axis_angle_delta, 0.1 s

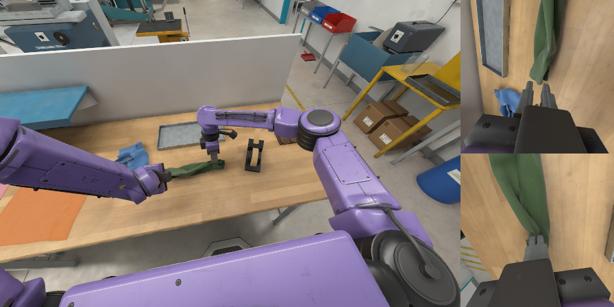R 496 -7 52, -20 0 -98, 98 1 -20, 2. L 436 189 86, 57 0 -82, -82 -1 -57, 18. Base. Head -10 55. Camera 121 -12 623, 56 -10 -82, -17 -98 0

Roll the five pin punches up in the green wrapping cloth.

right position: 0.3 0.0 -0.5; rotation: -0.17 -0.98 0.00 2.5; gripper: 0.1
left position: 0.0 0.0 0.0
base: 0.0 0.0 0.0
